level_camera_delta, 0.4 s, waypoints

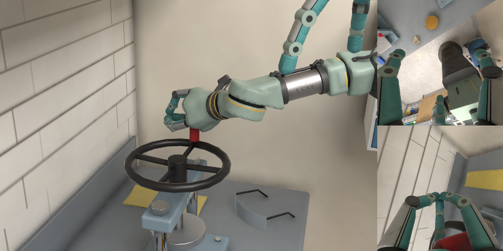R -36 399 998, -62 41 67, 27 91 -30, 2, tips 0 -9 146, 7 4 147, -9 4 146. L 189 137 518, 0 100 0, 29 0 96, 142, tips 0 82 147, 71 -41 147, -71 -41 147. Camera 724, 0 39 92, 100 0 0

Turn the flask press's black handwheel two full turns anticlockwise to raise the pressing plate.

R497500497500499500498t500502500i499499500m499501500 L497502498500500500500
